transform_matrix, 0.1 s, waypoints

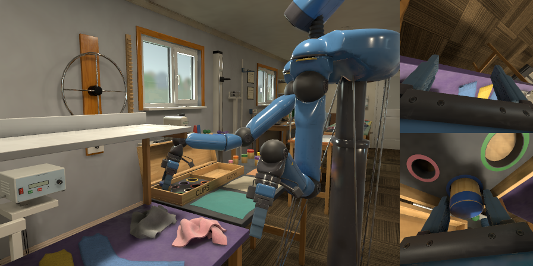R 680 110 58, 31 15 -94, -45 90 0, 59. L 252 539 94, 20 37 -91, -4 93 37, 94. Base. Camera 236 1239 441, 23 -97 -12, -97 -23 -1
right matrix: -0.839 -0.446 0.311 0.680 -0.419 0.895 0.152 0.110 -0.346 -0.003 -0.938 0.058; gripper: 0.059
left matrix: -0.979 -0.037 0.198 0.252 0.040 0.927 0.372 0.539 -0.197 0.372 -0.907 0.094; gripper: 0.094
base: 0.000 0.000 0.000

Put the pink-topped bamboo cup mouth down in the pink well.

right matrix: -0.839 -0.446 0.312 0.679 -0.419 0.895 0.152 0.110 -0.347 -0.003 -0.938 0.072
left matrix: -0.979 -0.042 0.200 0.252 0.035 0.929 0.369 0.539 -0.202 0.369 -0.908 0.094
